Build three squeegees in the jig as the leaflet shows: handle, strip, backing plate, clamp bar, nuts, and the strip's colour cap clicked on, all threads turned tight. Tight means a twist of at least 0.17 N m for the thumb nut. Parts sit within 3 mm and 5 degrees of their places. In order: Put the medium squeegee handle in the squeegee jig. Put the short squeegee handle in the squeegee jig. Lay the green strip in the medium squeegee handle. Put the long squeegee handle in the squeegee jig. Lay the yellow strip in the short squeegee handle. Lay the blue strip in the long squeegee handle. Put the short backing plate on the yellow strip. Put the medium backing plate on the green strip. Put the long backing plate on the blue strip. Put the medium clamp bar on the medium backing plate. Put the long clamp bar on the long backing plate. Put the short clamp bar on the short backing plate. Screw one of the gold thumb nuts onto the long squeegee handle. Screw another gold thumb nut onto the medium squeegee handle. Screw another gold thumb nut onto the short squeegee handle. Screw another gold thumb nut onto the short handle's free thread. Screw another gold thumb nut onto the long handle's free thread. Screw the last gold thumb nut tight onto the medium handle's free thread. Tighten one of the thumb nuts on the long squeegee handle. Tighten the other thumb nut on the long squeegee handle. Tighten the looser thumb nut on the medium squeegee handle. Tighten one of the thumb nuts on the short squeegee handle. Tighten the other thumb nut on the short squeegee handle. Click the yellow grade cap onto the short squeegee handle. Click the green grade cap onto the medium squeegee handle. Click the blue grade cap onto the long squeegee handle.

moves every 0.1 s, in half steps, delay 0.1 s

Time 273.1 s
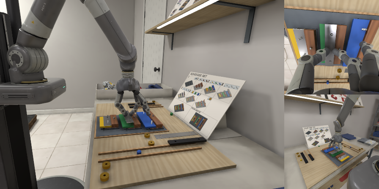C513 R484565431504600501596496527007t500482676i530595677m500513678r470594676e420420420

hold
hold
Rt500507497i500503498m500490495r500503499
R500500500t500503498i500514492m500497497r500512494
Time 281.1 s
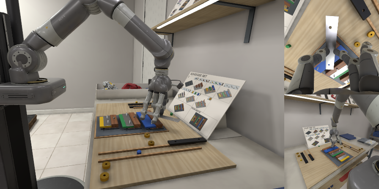C513 R521560424501600501438501422010t500482676i530602674m500515679r470599675e441437438

R449500549500568503500
R451500548500566503500
R461502541500556500500
R474514526500536500500
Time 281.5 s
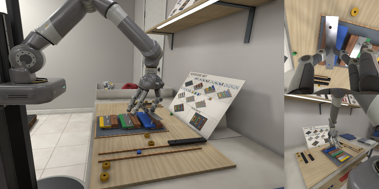C513 R509560435501600501407501463010t500482676i530602674m500515679r470599675e433432449

R488520511501516502500
R497512502500504503500
hold
hold
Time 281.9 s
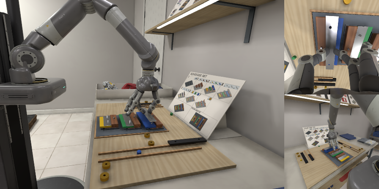C513 R507563437500600500403500474010t500482676i530602674m500515679r470599675e431432453

R500500500
hold
hold
hold
hold
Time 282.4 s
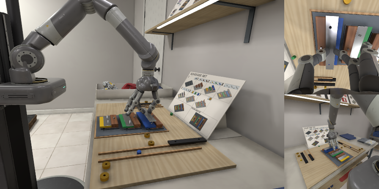C513 R507563437500600500403500474010t500482676i530602674m500515679r470599675e431432453

hold
R500504500
R501510502500502500500
R501512502
R500510500
R499510498
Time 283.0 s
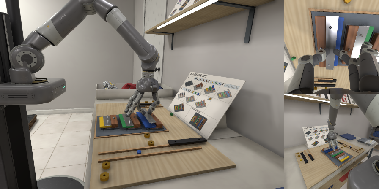C513 R507565437500600500403500475010t500482676i530602674m500515679r470599675e432433453

R499510498
R502506499
hold
hold
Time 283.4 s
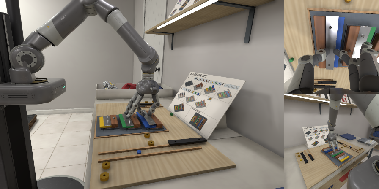C513 R507567437500600500403500475010t500482676i530602674m500515679r470599675e433434453

hold
Rt500507497i500507495m500488495r500502498
Rt500503498i500508495m500494497r500512493
Rt500498500i500516489m500501499r500520487
Rt500497500i500522483m500504500r500521485
Rt500497500i500516487m500505500r500515488
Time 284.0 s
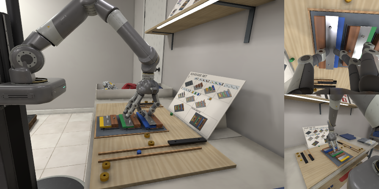C513 R507567437500600500403500475011t500481676i530608670m500515678r470610669e433434453

Rm500504500
Rm500501500
Ri500505496
hold
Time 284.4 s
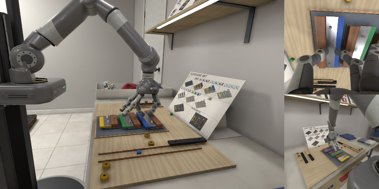C513 R507567437500600500403500475018t500479676i530620661m500520678r470624657e433434453

hold
hold
hold
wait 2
R500486500t500502500m500497499
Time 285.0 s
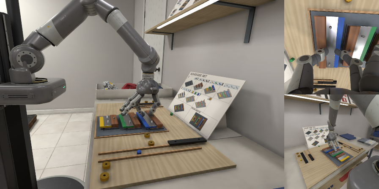C513 R507567437500600500403500475017t500478676i530625657m500519678r470624657e433434453

R504470495500496500500t500508497i500497503m500487495r500496504
R518466477500478500500t500503499i500499500m500495498r500500501
R536472454500460500500t500509497i500497503m500487495r500495504
R552484435500442500500t500501500i500501499m500500501r500501499
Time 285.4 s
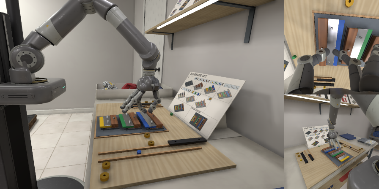C513 R509562435500600500405500468005t500483674i530623658m500511675r470623659e432433451

R561496424500432500500t500506498i500495504m500492498r500499501
R566500420500428500500t500496502i500501499m500509504r500503497
R567500419500428500500i500505496r500505496
R565500419500428500500
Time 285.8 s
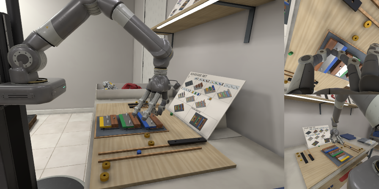C513 R522560419499600500432500426000t500486674i530618663m500508675r470620661e441438439

R565500419500428500500i500504496
R566500420500428497500r500505496
R564500421500428497500
R557500429499436498500r500502498
